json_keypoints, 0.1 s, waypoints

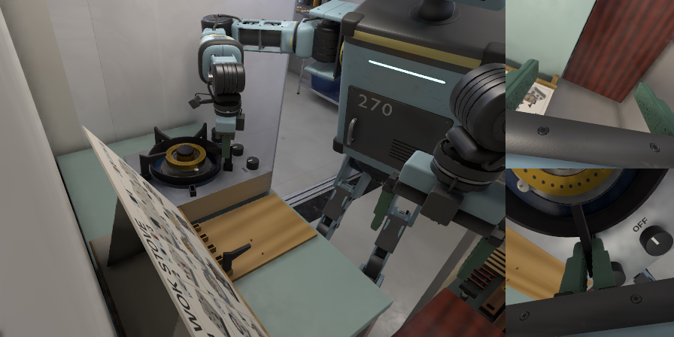R 391 -311 946, -1 0 -100, -76 -65 1, 8. L 520 192 1098, 0 0 -100, 0 100 0, 110. Base. Camera 912 192 1426, -64 -50 -59, -66 75 8
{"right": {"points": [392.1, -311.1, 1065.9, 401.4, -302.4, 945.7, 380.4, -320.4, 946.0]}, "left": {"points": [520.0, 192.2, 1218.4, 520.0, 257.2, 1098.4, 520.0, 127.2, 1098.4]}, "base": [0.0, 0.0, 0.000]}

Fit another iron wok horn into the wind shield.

{"right": {"points": [391.7, -311.3, 1065.8, 406.1, -298.7, 945.7, 375.6, -324.2, 945.9]}, "left": {"points": [520.3, 192.0, 1217.5, 520.3, 257.0, 1097.5, 520.3, 127.0, 1097.5]}, "base": [-0.5, -0.2, 0.000]}
